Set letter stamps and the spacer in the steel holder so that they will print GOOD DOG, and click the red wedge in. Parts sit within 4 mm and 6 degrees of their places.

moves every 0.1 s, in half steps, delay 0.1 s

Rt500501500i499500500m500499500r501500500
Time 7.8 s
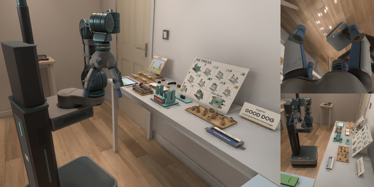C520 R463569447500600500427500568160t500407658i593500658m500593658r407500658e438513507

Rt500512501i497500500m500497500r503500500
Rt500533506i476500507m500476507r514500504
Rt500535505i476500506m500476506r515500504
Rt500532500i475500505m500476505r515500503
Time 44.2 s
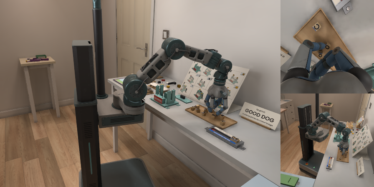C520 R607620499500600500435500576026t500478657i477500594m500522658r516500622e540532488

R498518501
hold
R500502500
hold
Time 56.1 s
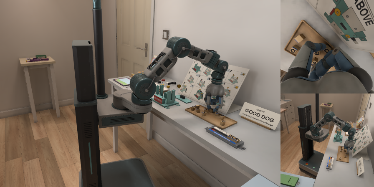C520 R612623519500600500554500416018t500482658i477500594m500519658r516500622e548531499

Rm500492496
hold
hold
R500484500
R500464500
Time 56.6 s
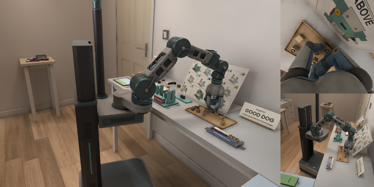C520 R612623519500600500554500416018t500482658i477500594m500519658r516500622e548531499

R499444492500494500500
R498436477498486501500
R495452455498472501500
R492478435500458500500
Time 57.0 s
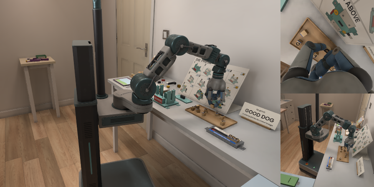C520 R611613517500600500558500418018t500482658i477500594m500519658r516500622e545528498

R489496418501448502500
R491500411501444502500
R491502411500442500500e483504457
R488500410500440500500e483506457
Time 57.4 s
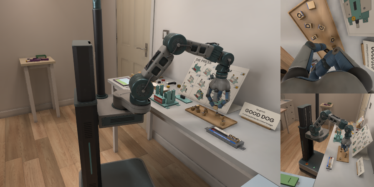C520 R610610501500600500583500444018t500482658i477500594m500519658r516500622e541526490

R488500408500440500500e484504459
R490500409498442501500e488504464
R491500411498442501500e491506465
R490500409500442500500e489508461
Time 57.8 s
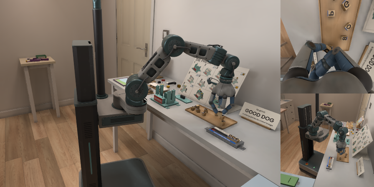C520 R607610479500600500599500489018t500482658i477500594m500519658r516500622e537527479

R490500409500440500500
R489500412500440500500
R491500417500444500500
R492504424498452501500
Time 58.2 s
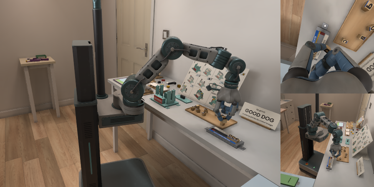C520 R605610463500600500596500527018t500482658i477500594m500519658r516500622e536529473

R493520445497466499500
R497534469499478498500
R499530487500488500500
R500518496
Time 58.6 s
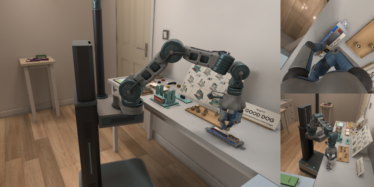C520 R604614450500600500585500552018t500482658i477500594m500519658r516500622e536531468

hold
hold
hold
hold
hold
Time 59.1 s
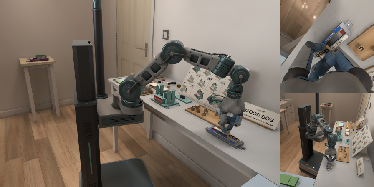C520 R604616450500600500584500554018t500482658i477500594m500519658r516500622e537532467

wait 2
R500504500
R501510497
R501514497
R500516500499500498500
R501514502
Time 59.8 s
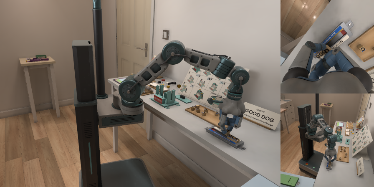C520 R604618449500600500584500554018t500482658i477500594m500519658r516500622e537533467

R500510500
R502506499
R500504500
R503502501
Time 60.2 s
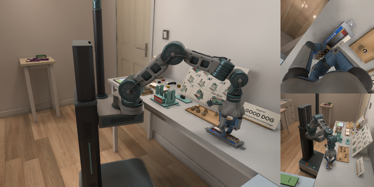C520 R604620450500600500584500554018t500482658i477500594m500519658r516500622e537533467

R503502503
R503504503
R503504501
R502504499
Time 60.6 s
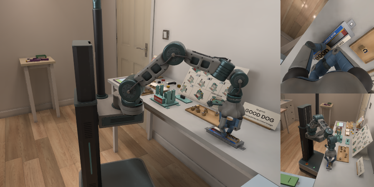C520 R605621450500600500584500554018t500482658i477500594m500519658r516500622e538533467

R502504499t500500499m500498500
R503504497
Rt500500498m500497499
R501500497t500502498m500495498
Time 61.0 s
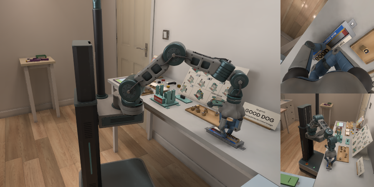C520 R605622449500600500584500554019t500481658i477500594m500519658r516500622e539534467

R499500498t500503498m500494497
Rt500504499
hold
Rt500497500m500503500
